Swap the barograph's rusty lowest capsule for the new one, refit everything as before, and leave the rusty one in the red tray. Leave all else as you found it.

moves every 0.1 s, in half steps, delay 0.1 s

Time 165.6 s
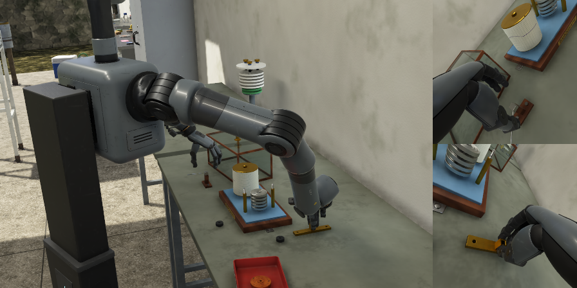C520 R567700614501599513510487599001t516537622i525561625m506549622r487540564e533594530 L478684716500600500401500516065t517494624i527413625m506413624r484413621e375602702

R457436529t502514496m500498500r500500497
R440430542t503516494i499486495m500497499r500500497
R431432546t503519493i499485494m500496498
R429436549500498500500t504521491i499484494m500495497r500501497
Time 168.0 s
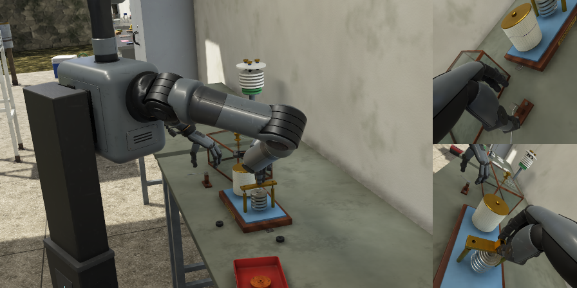C520 R527672641497598517509483598000t516538623i525561626m506547622r486543556e533590528 L478684716500600500401500516065t517494624i527413625m506413624r484413621e375602702

hold
hold
R500508500
R500518500
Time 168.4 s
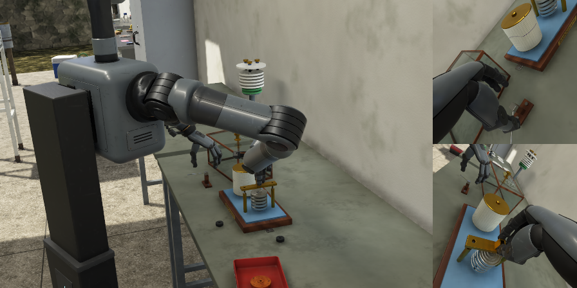C520 R527672641497598517509483598000t517538623i525561626m506547622r486543556e533590528 L478684716500600500401500516065t517494624i527413625m506413624r484413621e375602702

R499518499
R499512499
R500504500
hold
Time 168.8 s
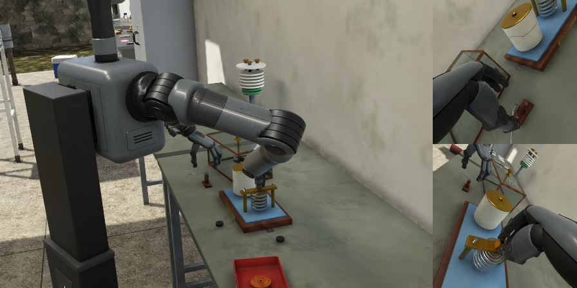C520 R527676641497599517509483598000t517538623i525561626m506547622r486543556e532593528 L478685716500600500401500516065t517494624i527413625m506413624r484413621e375602702

hold
Rt502512496i499489497m500498499
Rt500499500i500499500m500499500
Ri500501500m500501500
